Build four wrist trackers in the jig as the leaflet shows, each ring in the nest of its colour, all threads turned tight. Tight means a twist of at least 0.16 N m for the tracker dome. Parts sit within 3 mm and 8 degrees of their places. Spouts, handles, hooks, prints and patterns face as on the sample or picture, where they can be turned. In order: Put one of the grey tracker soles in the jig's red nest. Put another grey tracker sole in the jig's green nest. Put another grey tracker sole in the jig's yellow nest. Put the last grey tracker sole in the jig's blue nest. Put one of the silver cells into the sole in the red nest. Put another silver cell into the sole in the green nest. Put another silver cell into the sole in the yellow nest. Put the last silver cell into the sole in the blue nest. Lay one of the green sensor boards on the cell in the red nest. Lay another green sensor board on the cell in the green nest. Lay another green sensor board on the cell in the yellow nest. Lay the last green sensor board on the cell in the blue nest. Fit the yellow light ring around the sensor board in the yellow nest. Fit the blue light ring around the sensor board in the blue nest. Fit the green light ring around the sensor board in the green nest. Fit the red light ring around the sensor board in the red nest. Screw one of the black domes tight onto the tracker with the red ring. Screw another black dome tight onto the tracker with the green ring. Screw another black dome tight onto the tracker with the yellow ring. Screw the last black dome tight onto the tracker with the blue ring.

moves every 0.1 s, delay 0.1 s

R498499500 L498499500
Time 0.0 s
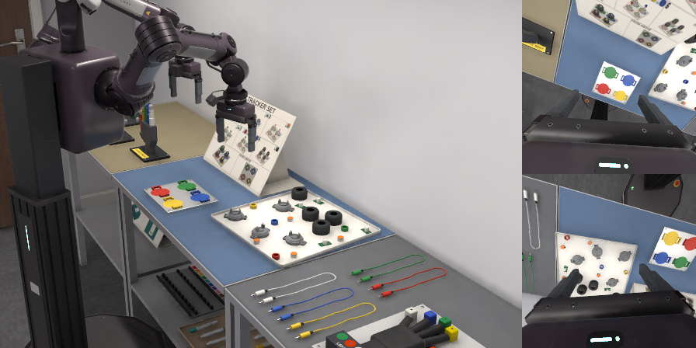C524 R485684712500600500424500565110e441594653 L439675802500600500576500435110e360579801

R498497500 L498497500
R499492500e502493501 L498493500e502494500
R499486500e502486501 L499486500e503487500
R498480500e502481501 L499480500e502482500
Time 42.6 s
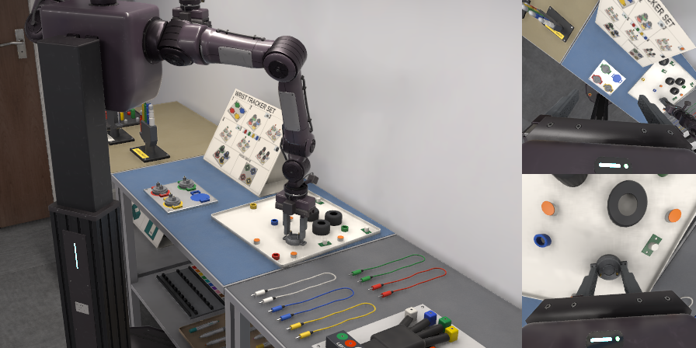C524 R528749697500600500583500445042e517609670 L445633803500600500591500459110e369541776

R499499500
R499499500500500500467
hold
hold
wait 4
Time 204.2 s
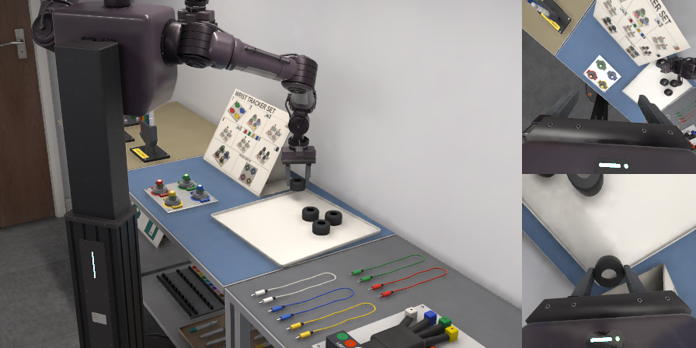C524 R531738775500600501402500481053e530628711 L451633794500600500594500466110e376541762

R467486484500457500500e506487492
R465494484499455500500
R465498484499454500500
R464500483500454500500
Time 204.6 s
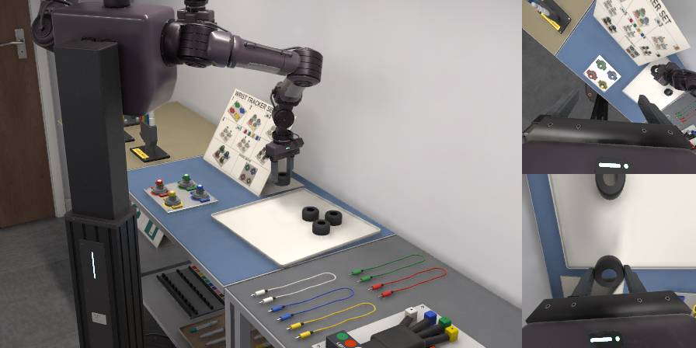C524 R518734769500600500429500429053e532624708 L450632794500600500594500467110e376541762

R465499483500454500500
R465498484500454500500
R465499484500453501500e499497507
R465500486500453501500
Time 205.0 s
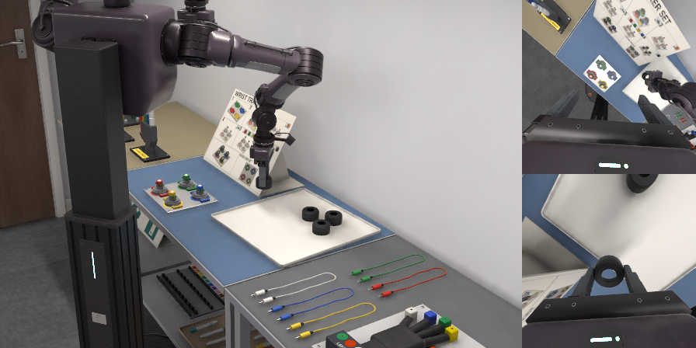C524 R501734761500600500501500400053e532623708 L450632794500600500594500466110e376541762

R465499488500454500500
R465499490500454500500
R465499492500454500500
R465499495500454500500e493502522
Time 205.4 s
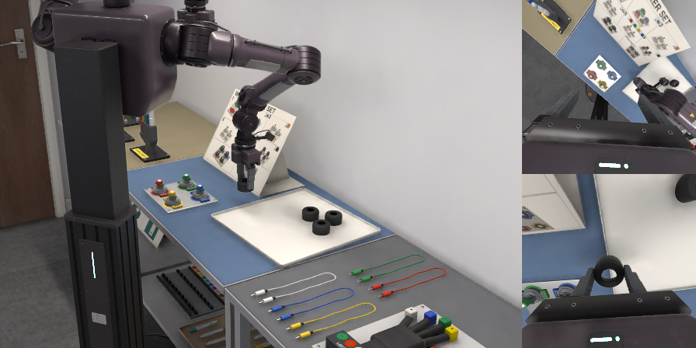C524 R488734757500600500559500419053e531623711 L450633795500600500594500466110e376541762

R466499496500454500500e491501526
R466499499500454500500e488503528
R466500501500454500500e487502529
R466499503500454500500e484500532
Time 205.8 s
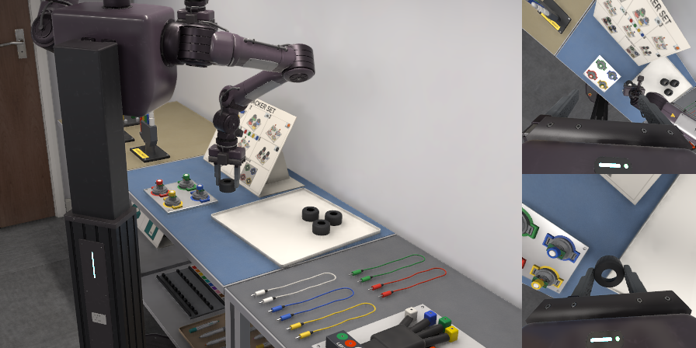C524 R472734756500600499599500485053e526625725 L450632795500600500594500466110e376541762

R466499505500454500500
R466499507500454500500
R467499509500454501500
R467499511500454500500
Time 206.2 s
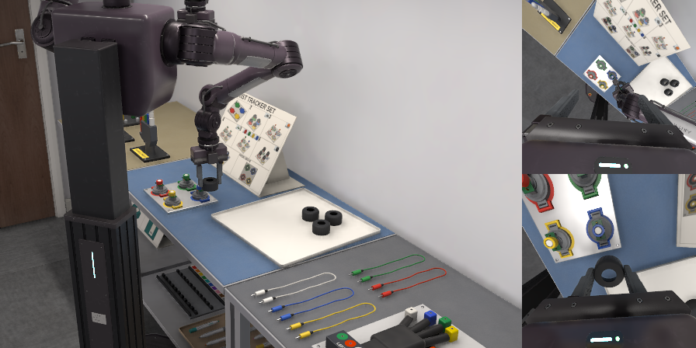C524 R459734759500600499589500545053e519625736 L450633794500600500594500466110e376541762

R467499514501454500500
R466500516500454500500
R467499518500454500500e464491531
R467499519500454500500
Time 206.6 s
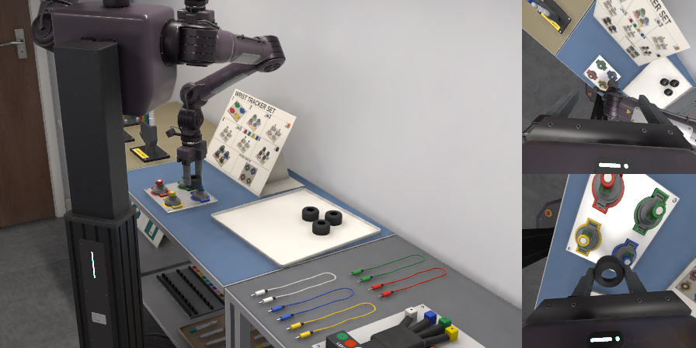C524 R445734765500600500539500592053e506624750 L450633794500600500594500466110e377541762

R467499519500454500500
R468499519500454500500
R468499519500453501500
R468500519500454501500
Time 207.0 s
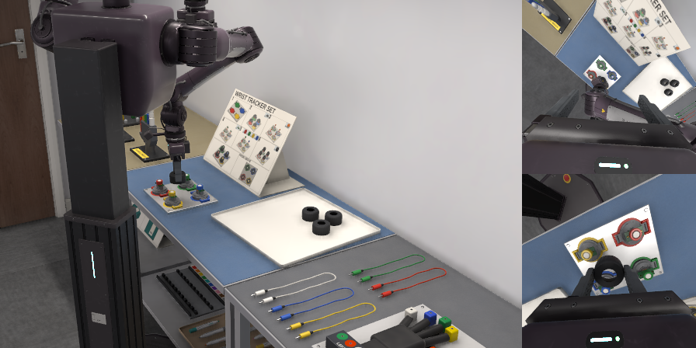C524 R431734774500600500469500595053e489620761 L450632795500600500594500466110e377541762

R469500519501456500500
R473500516501461500500
R478501512500468500500
R485503508500479500500
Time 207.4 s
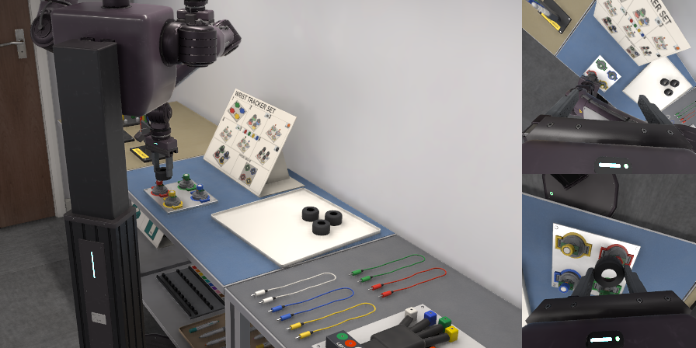C524 R418735782500600500419500559053e473616766 L450632795500600500594500466110e377541762

R492504504500489500500
hold
R500500499501499500500
hold
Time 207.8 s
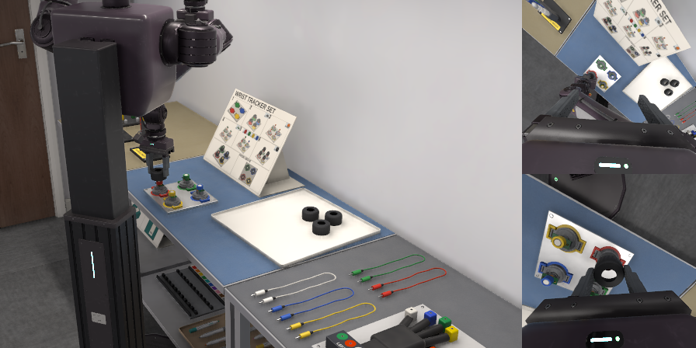C524 R415736784500600500411500546053e466616767 L450632795500600500594500466110e376541762

R500499499500500500500
hold
hold
hold
hold
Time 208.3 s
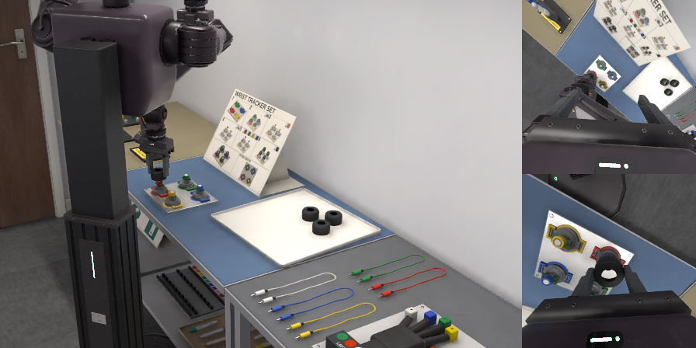C524 R415736784500600500411500546053e466616767 L450633795500600500594500466110e376541762

R501500498
R502500498
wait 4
R500500499
hold
hold
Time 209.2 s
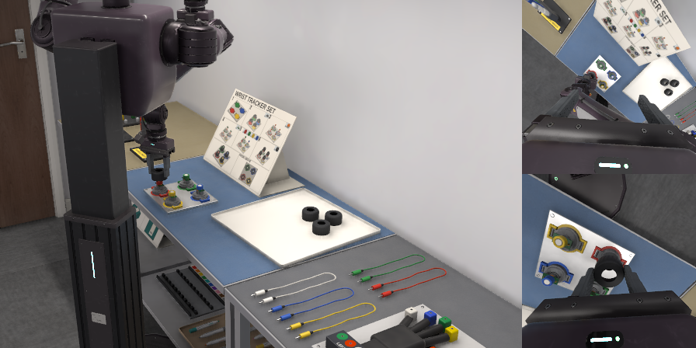C524 R415736784500600500411500546053e467616767 L450632795500600500594500466110e376541762

hold
R499504499
R499510499
R499515499
R499517500
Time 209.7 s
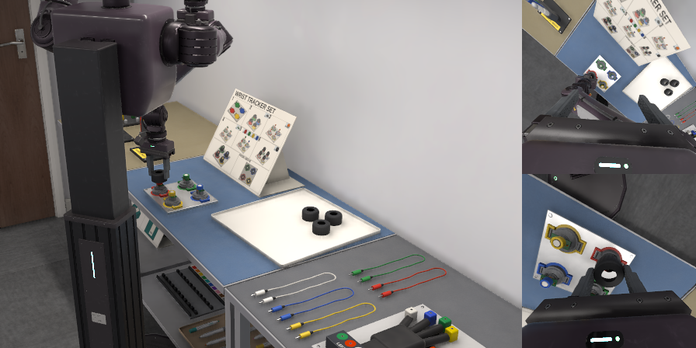C524 R415739784500600500411500546053e466617767 L450632795500600500594500466110e376541762

R499514499
R501509499
R500506499
R499505499500502500500e503510497
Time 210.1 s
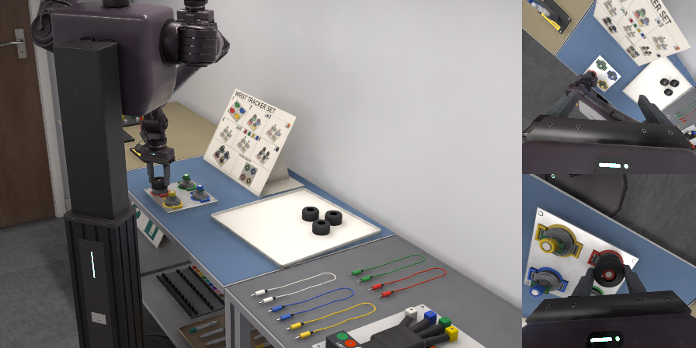C524 R415745784500600500411500546053e464622766 L450632795500600500594500466110e376541762

R500503499500511500500e508515496
R500502499500523500500
R500502499500537500500
R500502499499548500500
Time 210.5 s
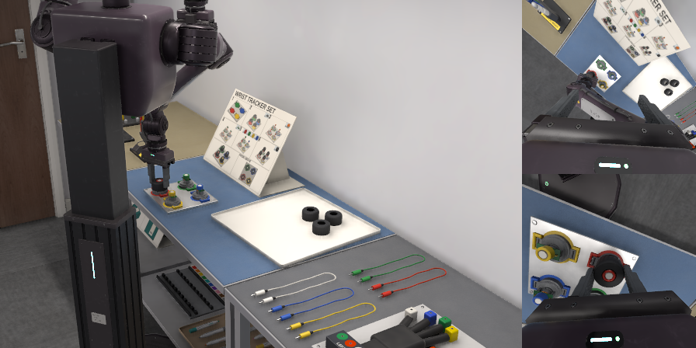C524 R415746784500600501420500560053e467626765 L450632794500600500594500466110e377541762

R500502499499553500500
R500502499500553500500
R500502499500553500500
R500502499500554500500
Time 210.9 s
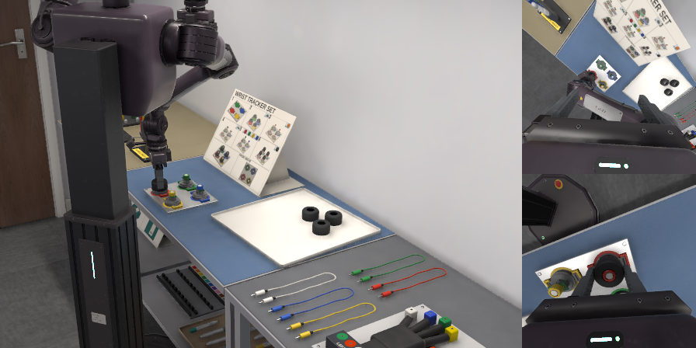C524 R415746784500600501482500598053e471634762 L450633794500600500594500466110e377541762

R500502499500554501500
R500502499500554501500
R500502499500554500500
R500502499500554500500
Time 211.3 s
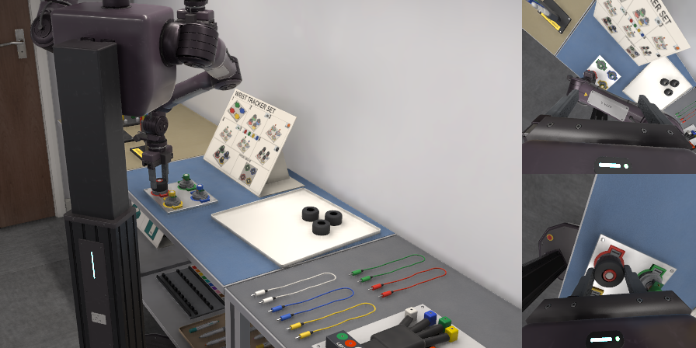C524 R415746784500600500558500581053e475642757 L450632795500600500594500466110e377541762

R500502499500554501500
R500502499500554501500
R500502499500554500500
R499502499500554500500
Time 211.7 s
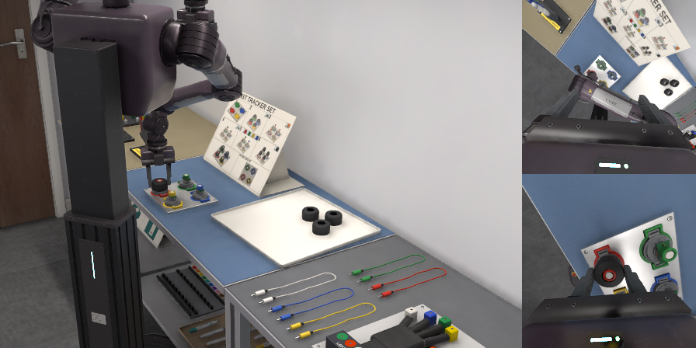C524 R415746784500600500599500514053e476649752 L450632794500600500594500466110e377541762

R499502499500554501500
R499502499500554501500
R499502499500554500500
R499502499501554500500
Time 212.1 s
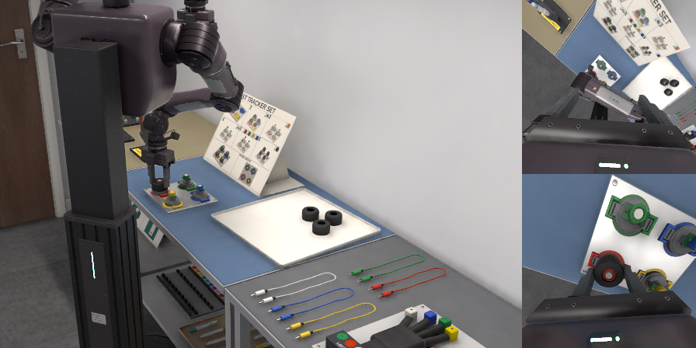C524 R415746784500600500579500439053e476656747 L450632794500600500594500466110e377541762

R499502499501554501500
R499502499500554501500
R499502499500554500500
R499502499501553500500
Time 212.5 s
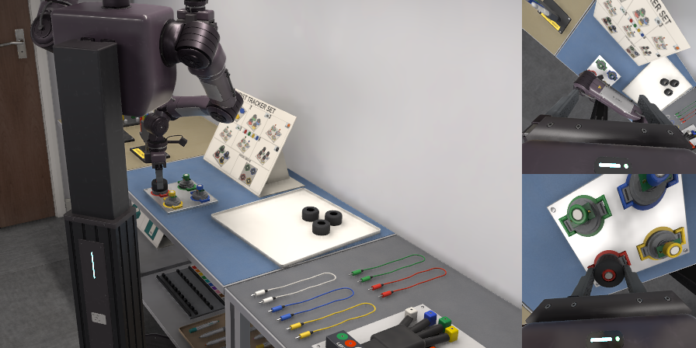C524 R415746784500600500510500401053e474662741 L450632794500600500594500466110e377541762

R499502500501554500500
R499502500500554501500
R499502500500554501500
R499502500500554500500
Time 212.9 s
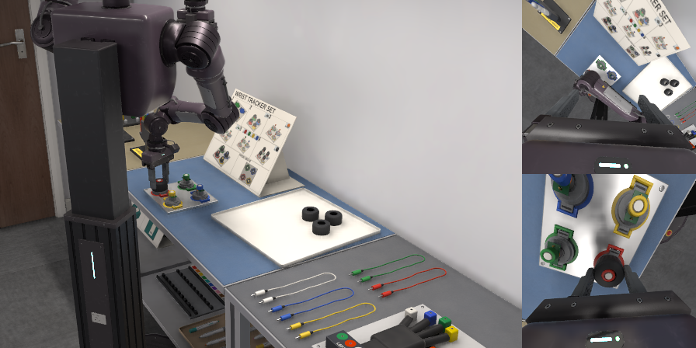C524 R415746784500600500436500423053e471668734 L450632794500600500594500466110e377541762

R499502500500554500500
R499502500500554500500
R499501500500554500500
R499501500500552500500
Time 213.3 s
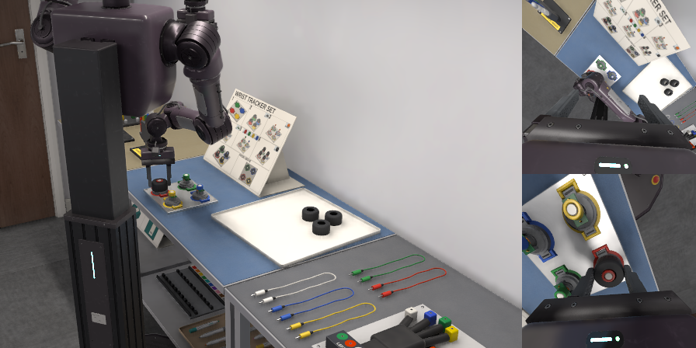C524 R415746784500600500400500493053e466673725 L450632794500600500594500466110e377541762

R499502500500543500500
R499502500500531500510
R499501500500517500509
R499501500500506500500
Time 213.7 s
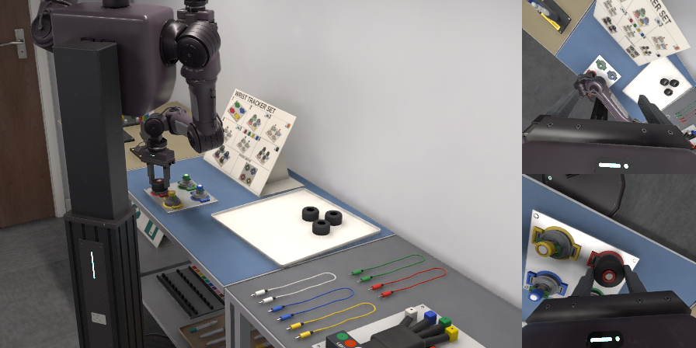C524 R415746784500600500415500553053e462677717 L450632794500600500594500466110e377541762

hold
hold
hold
hold
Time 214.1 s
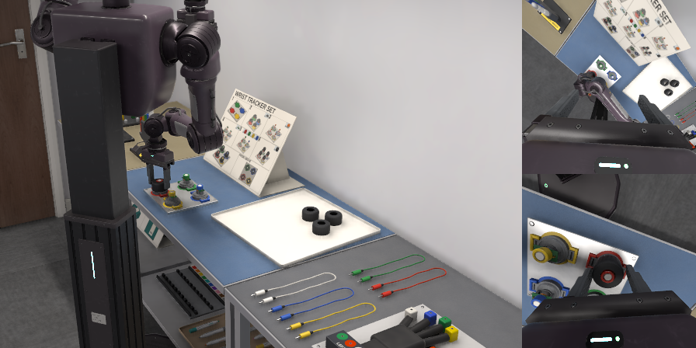C524 R415747784500600500418500557062e461677717 L450633795500600500594500467110e377541762

hold
hold
hold
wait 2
R500500499500489500500
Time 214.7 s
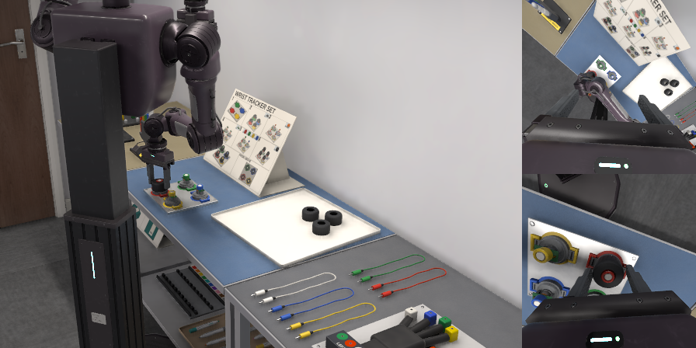C524 R415747784500600500418500557062e461677717 L450632795500600500594500467110e377541762

R500500499500476500500
R500499499500463500500
R500499499500453500500
R500499500500449500500e514487525
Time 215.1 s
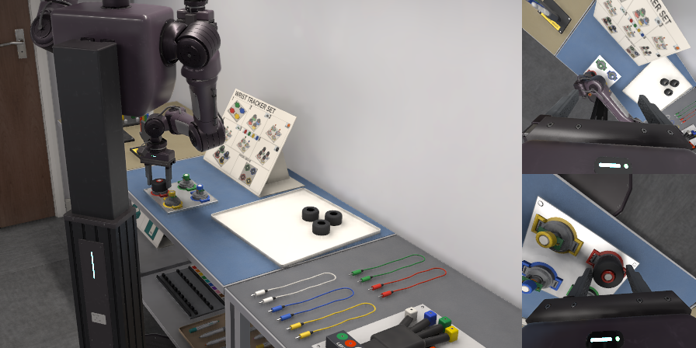C524 R415747784500600500404500527062e463676720 L450632794500600500594500466110e377541762

R500500499500448500500
R500500499500448500500
R500499499500448500500
R499499499500448500500
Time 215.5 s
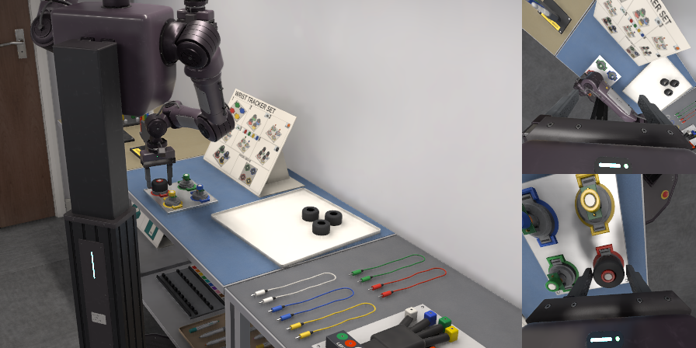C524 R415747784500600500413500451062e469670730 L450633795500600500594500466110e377541762

R499499499500448500500
R500499499500448500500
R500499499500448500500
R500500499500447500500
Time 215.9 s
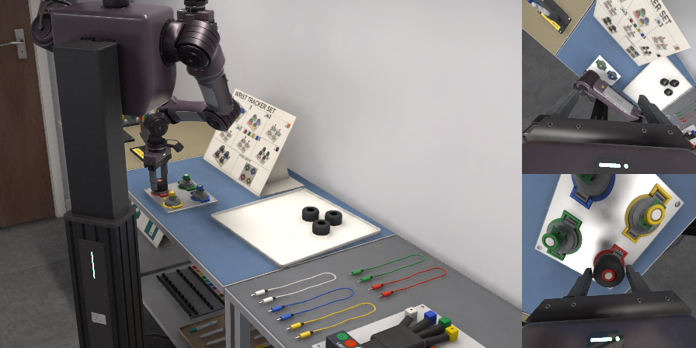C524 R415747784500600500474500403062e473665737 L450632795500600500594500466110e377541762

R499499499500447500500
R499499499500448500500
R499499499500448500500
R500499499500448500500
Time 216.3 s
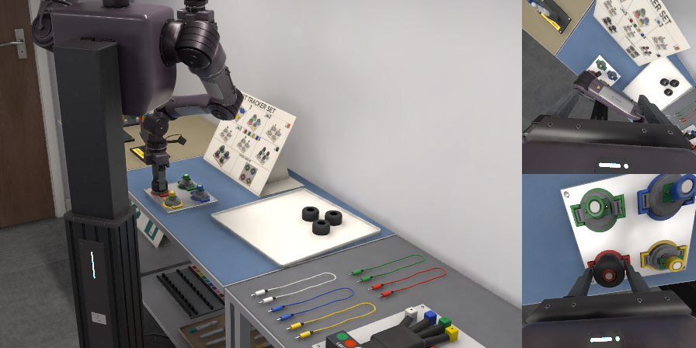C524 R415747784500600500551500414062e475659744 L450632795500600500594500466110e377541762

R500499499500448500500
R500499499500447500500
R499499499500447500500
R499499499500448501500
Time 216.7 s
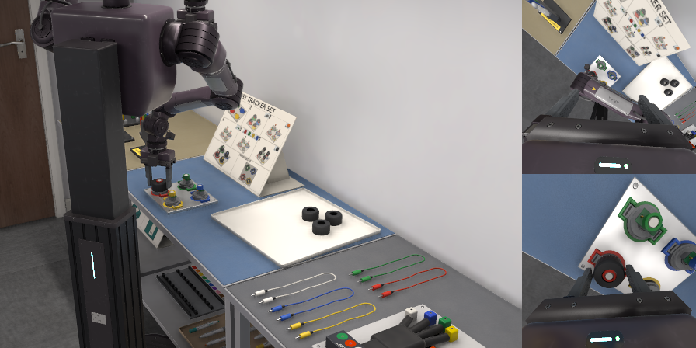C524 R415747784500600500597500477062e476653750 L450632795500600500594500466110e377541762

R500499499500448500500
R500500499500447500500
R500500499500447500500
R500499499500448500500
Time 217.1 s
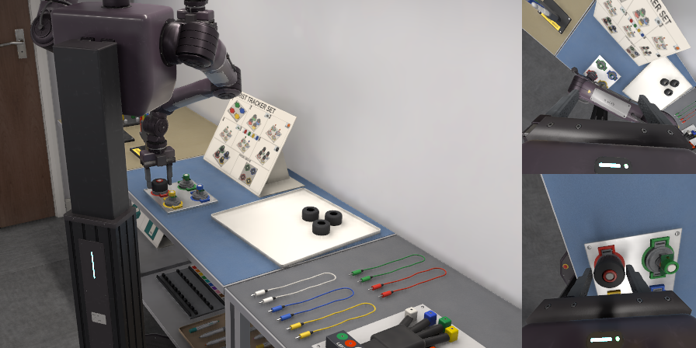C524 R415747784500600500584500554062e475646755 L450632795500600500594500466110e377541762

R500499499500448500500
R500499499500448500500
R499499499500448501500
R499499499500447501500
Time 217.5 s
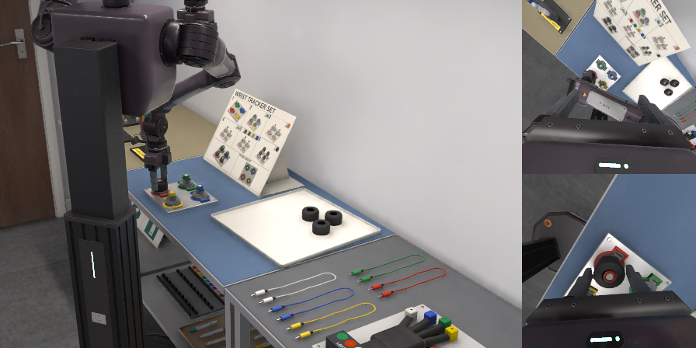C524 R415747784501600500521500598062e473638759 L450632795500600500594500466110e377541762

R500499499500447500500
R500499500500448500500
R499499499500450500500
R500500499500459500500
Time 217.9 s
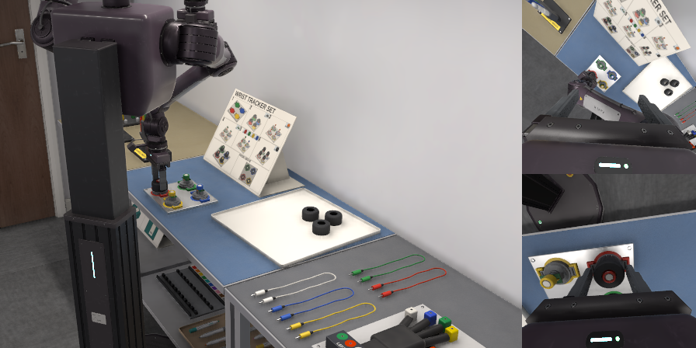C524 R415747784500600500444500583062e469630763 L450632795500600500594500466110e377541762

R500500499500470500500
R500499499500484500500
hold
hold
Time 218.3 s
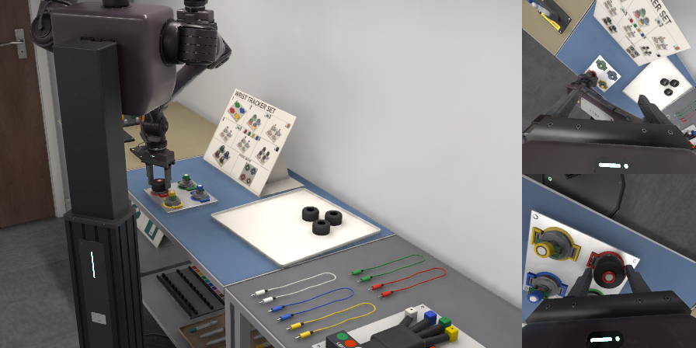C524 R415747784500600500413500549062e465625765 L450632795500600500594500466110e377541762

R500499499500500500460
R500499499500500500460
R500500499500500500460
hold
R499499499500500500460
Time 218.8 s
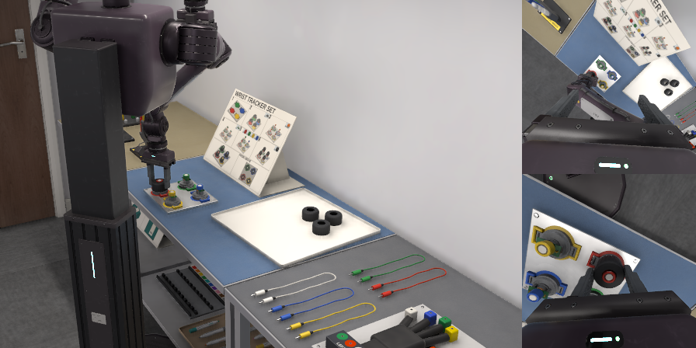C524 R415747784500600500413500548054e465625765 L450632795500600500594500466110e377541762

R499499499500500500490
R500499500501500500490
R500499499501500500490
hold
hold
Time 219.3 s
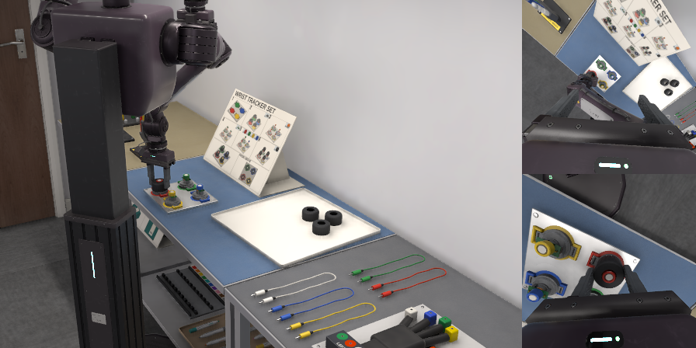C524 R415747784500600500412500548053e465625765 L450633795500600500594500466110e377541762

hold
hold
R500500499500511500500
R500500499500524500500
R499500499500537500500
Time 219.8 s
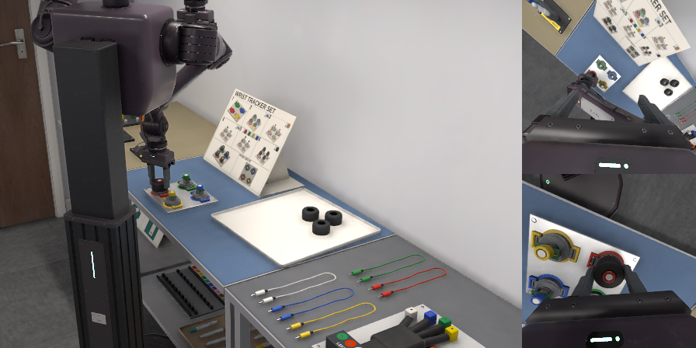C524 R415747784500600500419500558053e466626765 L450632795500600500594500466110e377541762

R499500499500546500500
R499500499500550500500
R499500499500551501500
R500500499500551500500
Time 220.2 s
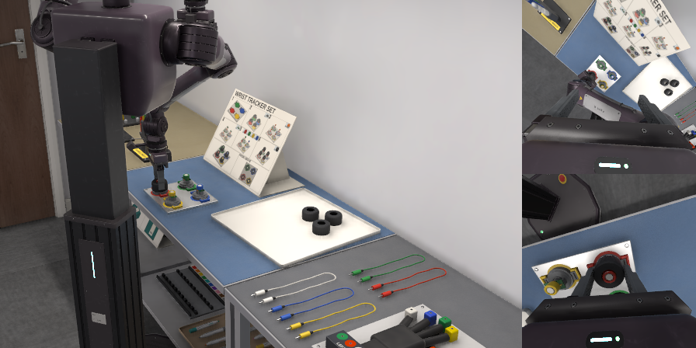C524 R415747784500600500474500597053e470632762 L450633795500600500594500466110e377541762

R500500499500551500500
R499500499500552500500
R499500499500552500500
R499500499500551500500
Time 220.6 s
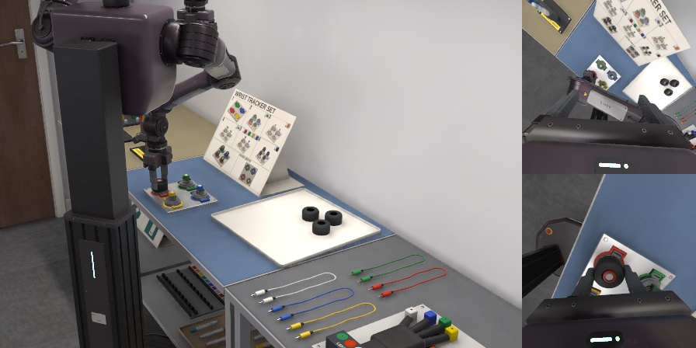C524 R415747784500600500550500586053e474640758 L450632795500600500594500466110e376541762

R499500499500551500500
R499500499500551500500
R499500499500551500500
R499500499500551500500
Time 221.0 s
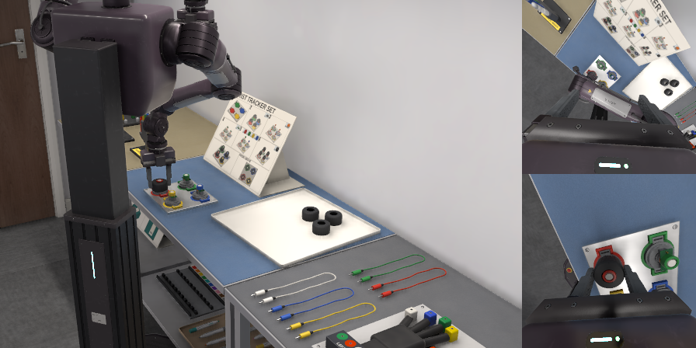C524 R415747784500600500599500517053e476649752 L450632795500600500594500466110e377541762

R499500499500551500500
R499500499500552500500
R499500499500551500500
R499500499500551500500
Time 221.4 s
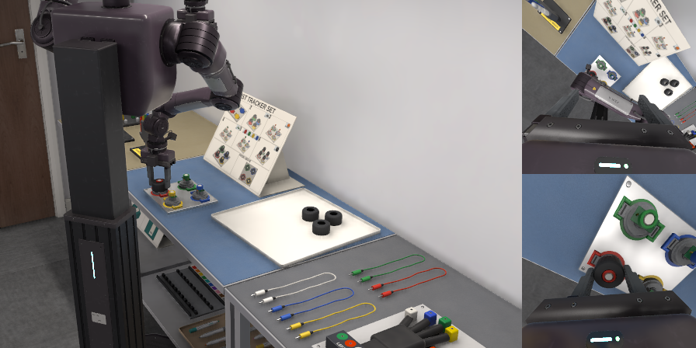C524 R415747784500600500582500443053e476655747 L450632795500600500594500466110e377541762

R499500499500551501500
R499500499500552501500
R499500499500552500500
R499500499500551500500
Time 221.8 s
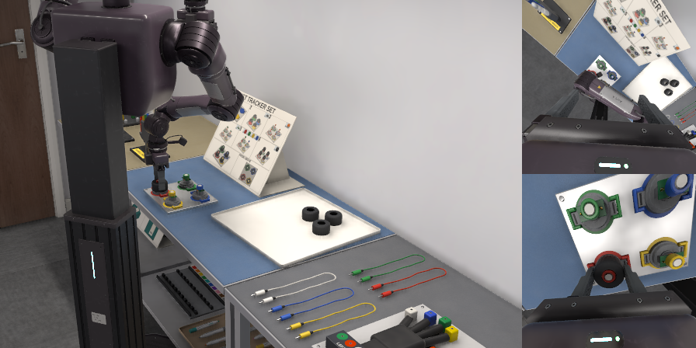C524 R415747784500600500518500402053e475662741 L450632794500600500594500466110e377541762

R498500499500551500500
R498500499500551500500
R498500499500551501500
R498500500500551501500
